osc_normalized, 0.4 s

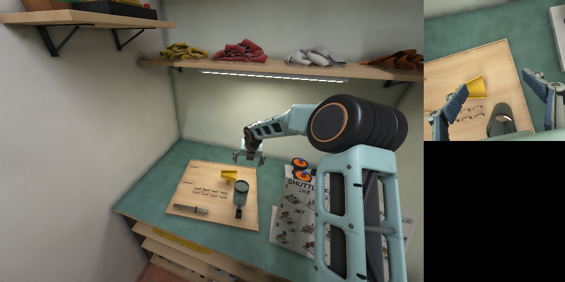R 654 194 196, 40 5 -92, 12 -99 0, 113. Base. Camera 4 164 756, 78 28 -56, 33 -94 0

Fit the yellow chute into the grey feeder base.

[-0.085, 0.460, -0.278, 0.000, -0.006, 0.016, -0.65, 0.000, 0.000, 0.000]
